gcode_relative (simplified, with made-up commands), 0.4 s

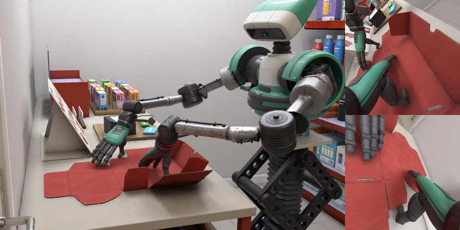R 613 -162 877, 12 -9 -99, 67 74 1, 96, tips 13 14 107, 27 143 97, 5 153 101, -18 145 98, -38 124 84. L 488 56 875, 1 11 -99, -12 99 11, 96, tips 15 -19 106, 26 -144 96, -3 -159 94, -17 -147 95, -38 -124 85. Base. Camera 839 1271 1379, -29 -93 -22, -95 30 1

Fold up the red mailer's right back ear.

T1 G91 G1 X0.0 Y1.2 Z5.1 A12.3 B0.4 C0.0 S96.0
T2 G91 G1 X0.0 Y0.0 Z0.0 A0.0 B0.0 C0.0 S95.8
